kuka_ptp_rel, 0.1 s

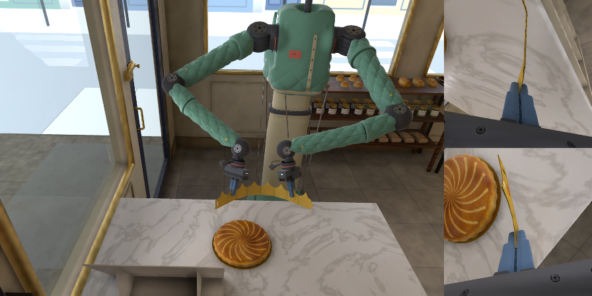R joints 60 54 -90 106 34 -65 -75, 781 -312 91, 48 -12 -87, -55 -81 -20, 1. L joints 70 19 -103 97 40 -85 -43, 754 -38 91, 44 22 -87, -71 68 -19, 1. Torso joints 927. Base. Camera 1921 -239 1083, -83 -9 -55, -12 99 1

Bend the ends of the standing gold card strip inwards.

R: PTP_REL {A1 0.72, A2 -0.12, A3 -0.76, A4 -0.20, A5 0.83, A6 0.72, A7 -3.81}
R: GRIP(0.5)
L: PTP_REL {A1 0.76, A2 -0.08, A3 -0.96, A4 -0.07, A5 0.26, A6 1.51, A7 -3.58}
L: GRIP(0.5)
